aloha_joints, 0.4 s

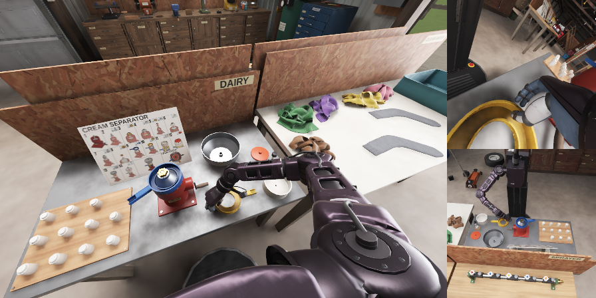R joints 51 42 -92 97 92 -44 -64, 351 -61 22, 0 0 -100, -26 97 0, 15, tips 13 26 105, 20 53 105, 5 53 105, -8 34 55, -17 33 50. Torso joints 696. Base. Head -18 50. Camera 124 -26 683, 61 -20 -77, -31 -95 0
[0.883, 0.734, -1.612, 1.690, 1.599, -0.761, -1.117, 0.18, 0.013, 0.026, 0.105, 0.020, 0.053, 0.105, 0.005, 0.053, 0.105, -0.008, 0.034, 0.055, -0.017, 0.033, 0.050, 0.696, 0.000, 0.000, 0.000, -0.313, 0.874]

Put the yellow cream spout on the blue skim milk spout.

[0.888, 0.732, -1.621, 1.687, 1.603, -0.754, -1.119, 0.07, 0.013, 0.031, 0.105, 0.020, 0.049, 0.105, 0.005, 0.048, 0.105, -0.008, 0.034, 0.056, -0.017, 0.033, 0.050, 0.696, 0.000, 0.000, 0.000, -0.313, 0.873]
